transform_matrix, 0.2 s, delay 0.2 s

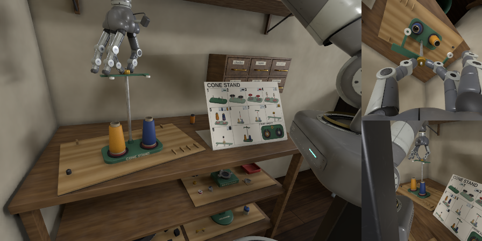R 704 -100 1107, 0 0 -100, 23 97 0, 18, tips 0 -23 176, 30 103 173, 0 19 178, -30 98 175. Base. Camera 347 447 1170, 24 -89 -38, -96 -28 5
matrix: -0.972 0.234 0.003 0.704 0.234 0.972 -0.003 -0.100 -0.004 -0.002 -1.000 1.107; gripper: 0.018; thumb: 0.000 -0.023 0.176; index: 0.030 0.103 0.173; middle: 0.000 0.019 0.178; ring: -0.030 0.098 0.175
base: 0.000 0.000 0.000

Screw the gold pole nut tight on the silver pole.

matrix: -0.490 0.872 0.001 0.704 0.872 0.490 0.002 -0.100 0.002 0.002 -1.000 1.107; gripper: 0.003; thumb: 0.000 -0.014 0.173; index: 0.030 0.101 0.174; middle: 0.000 0.005 0.173; ring: -0.030 0.094 0.176
